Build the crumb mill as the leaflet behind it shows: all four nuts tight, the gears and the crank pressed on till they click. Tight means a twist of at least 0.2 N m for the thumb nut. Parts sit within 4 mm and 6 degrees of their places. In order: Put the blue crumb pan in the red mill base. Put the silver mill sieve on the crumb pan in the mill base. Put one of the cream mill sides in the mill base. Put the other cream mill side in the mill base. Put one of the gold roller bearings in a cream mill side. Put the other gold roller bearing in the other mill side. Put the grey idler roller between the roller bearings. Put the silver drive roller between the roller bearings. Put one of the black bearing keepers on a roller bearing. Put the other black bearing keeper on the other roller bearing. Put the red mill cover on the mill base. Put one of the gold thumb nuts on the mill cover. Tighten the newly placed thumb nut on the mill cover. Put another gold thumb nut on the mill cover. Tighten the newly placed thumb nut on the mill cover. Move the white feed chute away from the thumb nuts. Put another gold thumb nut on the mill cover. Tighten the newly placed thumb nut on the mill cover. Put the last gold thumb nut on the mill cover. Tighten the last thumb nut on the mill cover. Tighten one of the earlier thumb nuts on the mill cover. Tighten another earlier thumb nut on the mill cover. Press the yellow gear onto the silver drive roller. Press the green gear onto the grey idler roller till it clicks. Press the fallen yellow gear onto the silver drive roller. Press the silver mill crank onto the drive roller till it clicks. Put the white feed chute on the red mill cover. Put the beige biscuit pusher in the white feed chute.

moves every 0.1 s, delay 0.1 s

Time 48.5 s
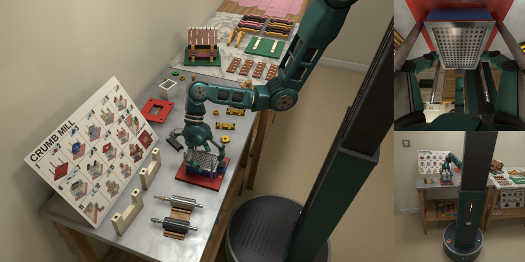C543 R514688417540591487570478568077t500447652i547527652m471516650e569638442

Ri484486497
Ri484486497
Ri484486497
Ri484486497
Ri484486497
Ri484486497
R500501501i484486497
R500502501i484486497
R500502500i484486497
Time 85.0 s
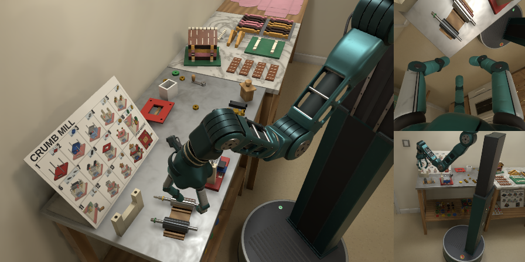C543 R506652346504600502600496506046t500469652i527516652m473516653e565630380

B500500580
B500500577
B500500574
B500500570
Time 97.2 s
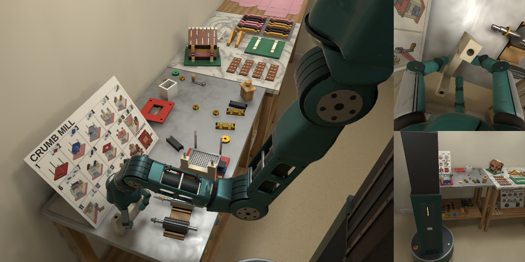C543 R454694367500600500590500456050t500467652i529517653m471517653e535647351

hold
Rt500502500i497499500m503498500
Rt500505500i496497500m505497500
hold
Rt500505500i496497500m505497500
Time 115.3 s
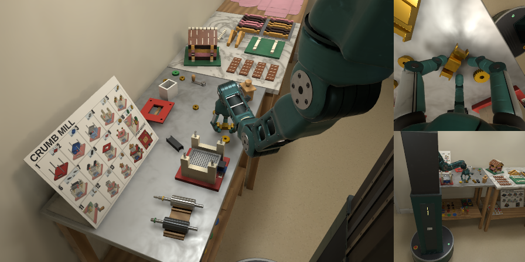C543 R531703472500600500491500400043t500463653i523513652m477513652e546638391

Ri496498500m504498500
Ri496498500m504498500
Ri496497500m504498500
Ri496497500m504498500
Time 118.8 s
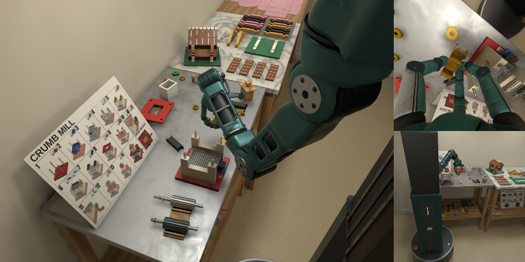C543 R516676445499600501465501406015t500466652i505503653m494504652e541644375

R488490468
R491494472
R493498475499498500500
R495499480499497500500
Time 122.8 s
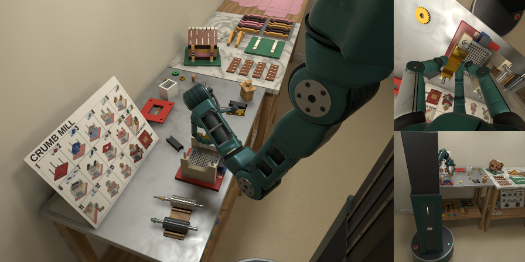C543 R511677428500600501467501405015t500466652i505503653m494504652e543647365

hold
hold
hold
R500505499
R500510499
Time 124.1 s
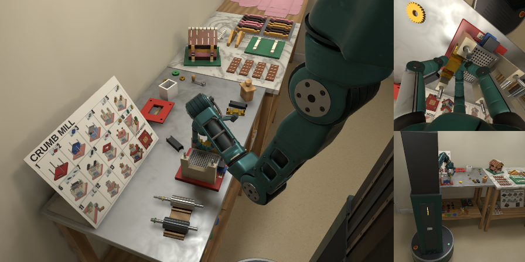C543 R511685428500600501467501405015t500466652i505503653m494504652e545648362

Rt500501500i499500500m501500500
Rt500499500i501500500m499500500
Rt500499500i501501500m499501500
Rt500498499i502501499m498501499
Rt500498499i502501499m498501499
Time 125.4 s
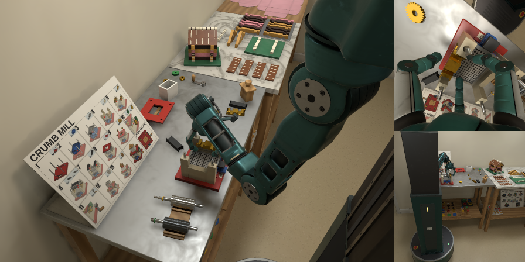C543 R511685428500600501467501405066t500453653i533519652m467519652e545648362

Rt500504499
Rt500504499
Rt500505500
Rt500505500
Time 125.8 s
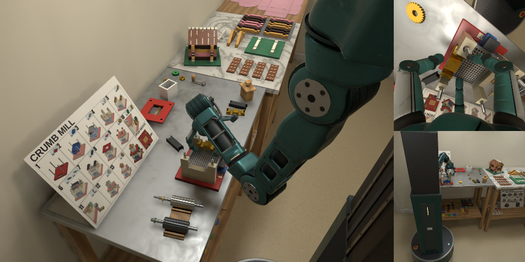C543 R511685428500600501467501405063t500458652i534519653m467519652e545648362

hold
hold
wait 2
R500490500
R500479500
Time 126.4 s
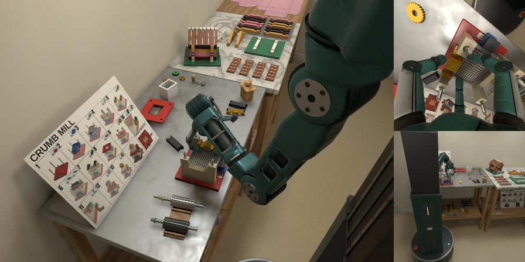C543 R511685428500600501467501405060t500462652i534519653m467519652e545648363

R500469500
R501464503
R507465514500498499500
R513469528500496499500
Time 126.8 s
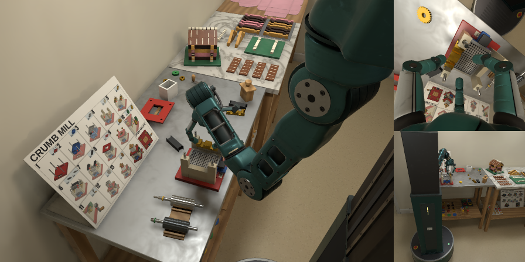C543 R511671429500600501468501405060t500462652i533519653m467519652e541646368

R519479538500496500500
R522488544500497500500
R523494546501497500500
R522497546501497500500
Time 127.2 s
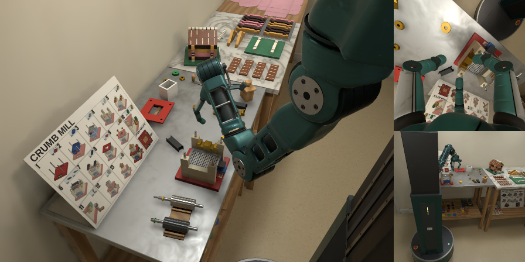C543 R520663446501600501473501404060t500462652i533519653m467519652e540641381

R522501545501497500500
R523504545502497500500
R523508546502498500500
R522511545501498500500
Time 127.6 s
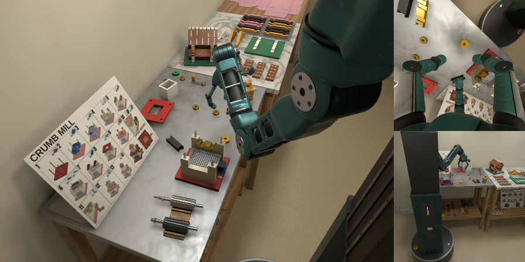C543 R529664466500600502477502403060t500462652i533519653m467519652e544636393

R521514544501497500500
R521517543502497500500
R519522539502497500500
R516527534502497500500
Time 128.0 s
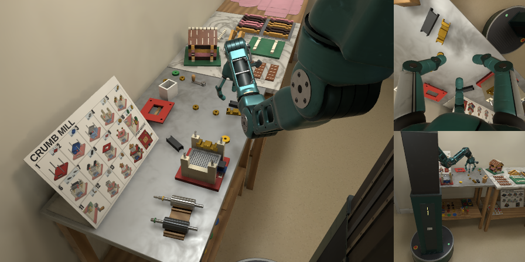C543 R539670485500600502481502402060t500462652i533519653m467519652e547628405

R511531525502497500500
R507531515502498500500
R503520506
R500507501
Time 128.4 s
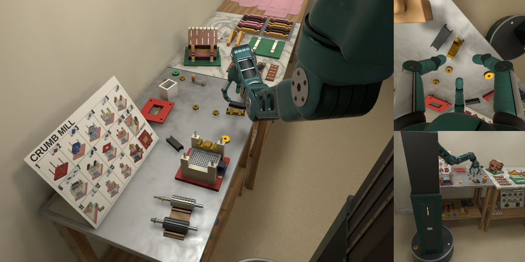C543 R544683495500600503485503401060t500462652i533519653m467519652e549623410

hold
hold
hold
hold
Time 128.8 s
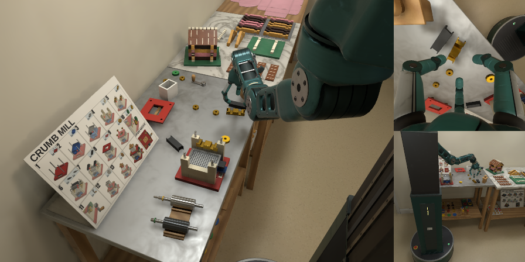C543 R543683495500600504485504401060t500462652i533519653m467519652e549623410

R499501501
hold
hold
hold
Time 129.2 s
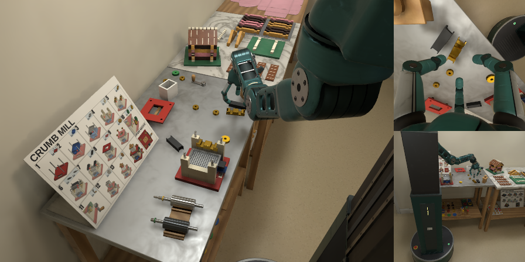C543 R543683495500600504485504401060t500462652i533519653m467519652e549623410

R500502500
R500509500e500509500
R500516500e500518500
R500520500e500522500
R500518500e500520500
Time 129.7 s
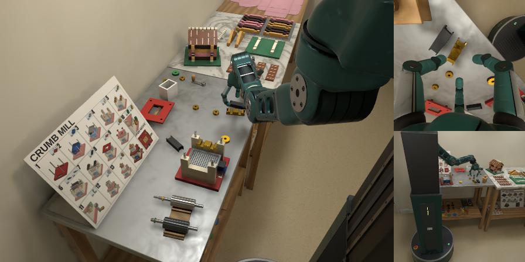C543 R543690495500600504485504401060t500462652i533519653m467519652e549629410

R500513500e500514500
hold
R500501500
hold
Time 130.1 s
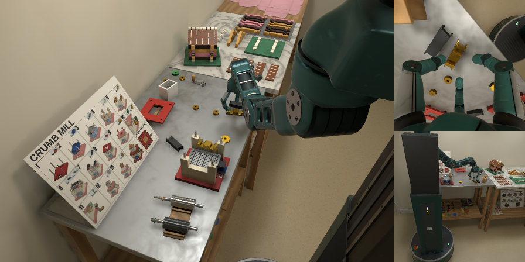C543 R543693495500600504485504401060t500462652i533519653m467519652e549632410

hold
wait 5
R500499499
hold
hold
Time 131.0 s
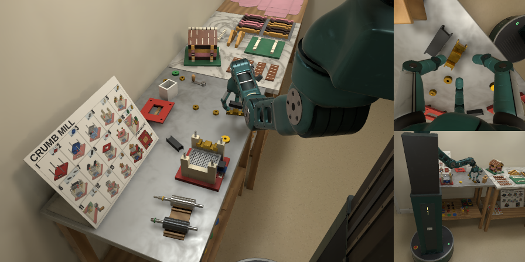C543 R543693495500600504485504401060t500462652i533519653m467519652e549633410

hold
R500508499
R500516499500500499500
R500519499
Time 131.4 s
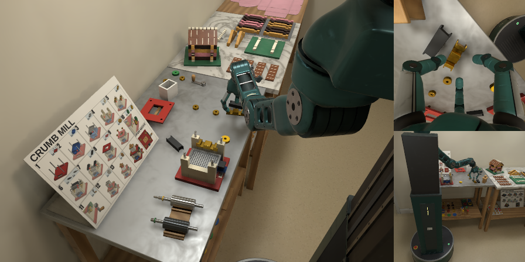C543 R543697495501600504485504401060t500462652i533519653m467519652e549632410

R500516500
R500514499
R500510499
R500506500
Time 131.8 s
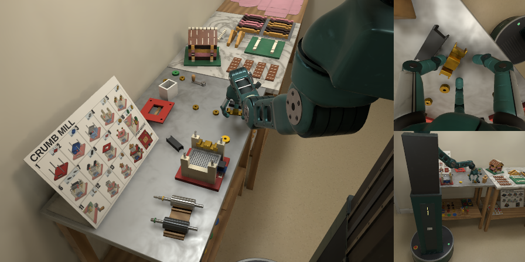C543 R543703494501600504485504401061t500461652i533519653m467519652e549631411

hold
hold
Rt500502500i497498499m502499500
Rt500504500i495497499m504498500
Rt500504500i495497500
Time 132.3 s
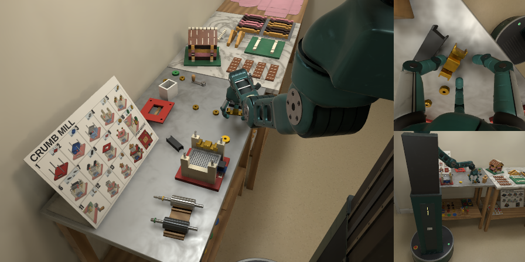C543 R543703495501600504485504401057t500463652i531518652m468518652e549631411

Rt500499500i496498500m504498500
Ri496498500m504498500
Ri496498500
Ri496498500m503498500
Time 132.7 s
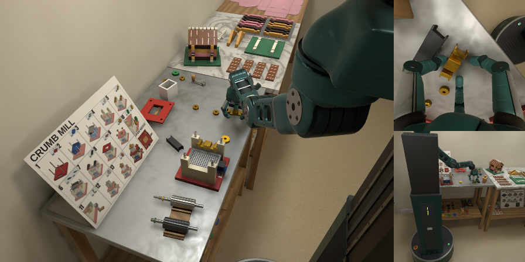C543 R543703495501600504485504401050t500462652i526515652m473516652e549631411

Ri496498500m503498500
Ri496498500m503498500
Ri496498500m503498500
Ri496498500m503498500
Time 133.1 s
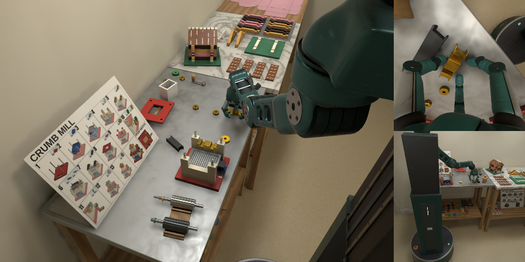C543 R543703495501600504485504401044t500462652i522513652m476514652e549631411

Ri496498500m503498500
Ri496498500m503498500
Ri496498500m503498500
Ri496498500m503498500
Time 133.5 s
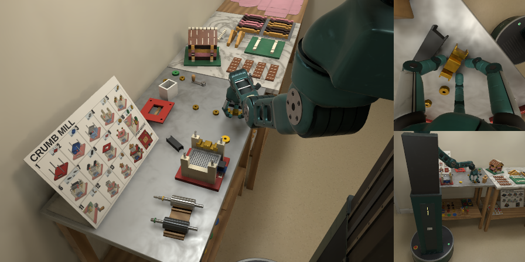C543 R543703495501600504485504401037t500462652i517510652m480511652e549631411

Ri496498500m503498500
Ri496498500m503498500
Ri496498500m503498500
Ri496498500m504498500
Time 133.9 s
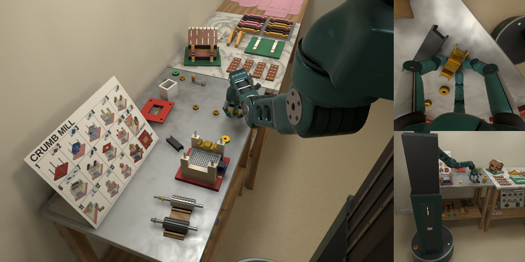C543 R543703495501600504485504401032t500462652i513508652m483510652e549631411

Ri496498500m504498500
Ri496497500m504498500
Ri496497500m504498500
Ri495497500m504498500
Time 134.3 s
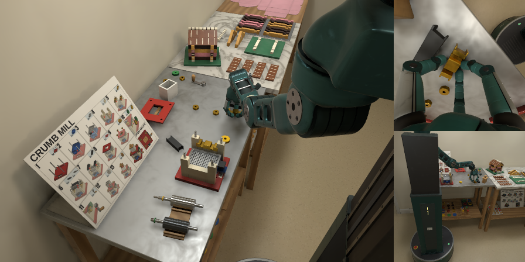C543 R543703495501600504485504401025t500462652i508505653m488507652e549631411

Ri495497500m504498500
Rm504498500
Rm504498500
Rm505497500
hold
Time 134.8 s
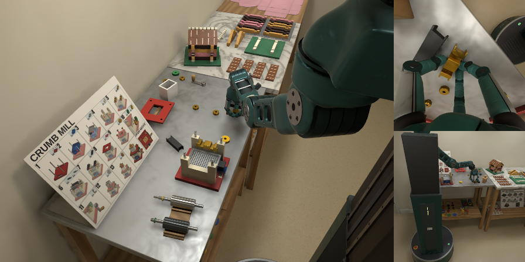C543 R543703495501600504485504401019t500462652i506503654m492505654e549631411

Rt500504499i494496496m505497496
Rt500509498i488493492m511494492
Rt500499500i498499499m504498499
Rt500503500i492496496m508495497
Rt500508498i486492491m514492492
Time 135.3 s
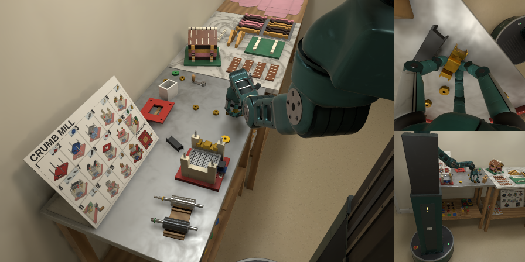C543 R543703495501600504485504401017t500464652i505503653m493504653e549631411

Rt500513496i481489487m518489487
hold
Rt500512497i481489487m518489488
hold
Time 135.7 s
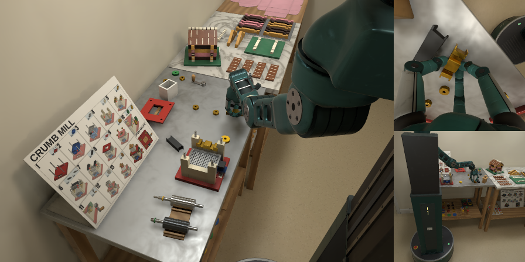C543 R543703495501600504485504401015t500466652i505503653m494504653e549631411

R500498500
R500496500
hold
hold
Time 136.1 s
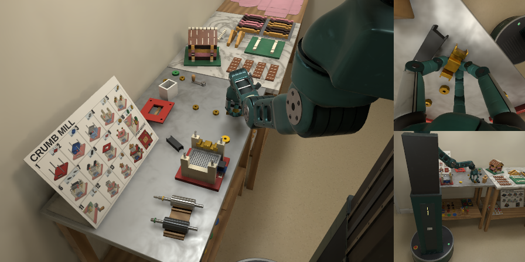C543 R543703495501600504485504401015t500466652i505503653m494504653e549631411

hold
R500496500
R500491500e500494498
R500483500e500486499
R500475500e500482498
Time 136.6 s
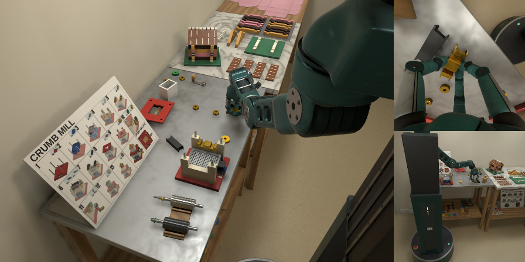C543 R543700495501600504485504401015t500466652i505503653m494504653e549629411

R500475499e500482498
R500478499e500481498
R500481499e500481499
R500480500e500481499
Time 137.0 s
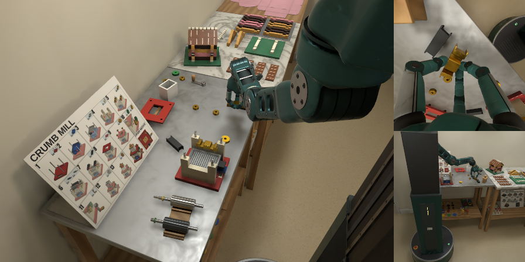C543 R543690495501600504485504401015t500466652i505503653m494504653e549620410

R500481500e500481500
R500484500e500480500
R500491500e500483501
R500496500e500492500
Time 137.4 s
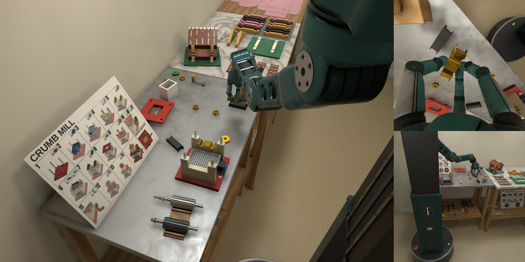C543 R543682495501600504485504401015t500466652i505503653m494504653e549612411

Re500499499
hold
hold
R497492498501501501500
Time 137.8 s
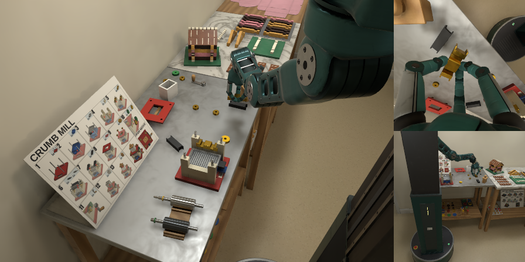C543 R543682495501600504485504401015t500466652i505503653m494504653e549612411

R493487494501503502500
R486488486500506502500
R480491478498508502500
R475495469497510501500
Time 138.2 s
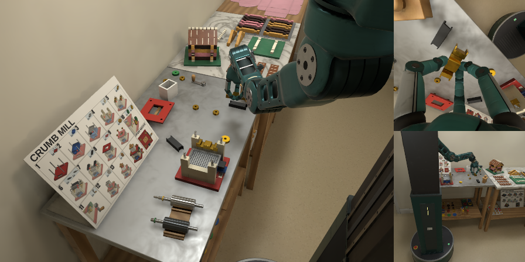C543 R539678491499600504478504402015t500466652i505503653m494504653e547618405

R475496462497511500500
R476496457498511498500
R477494454498510497500
R479491453499508497500
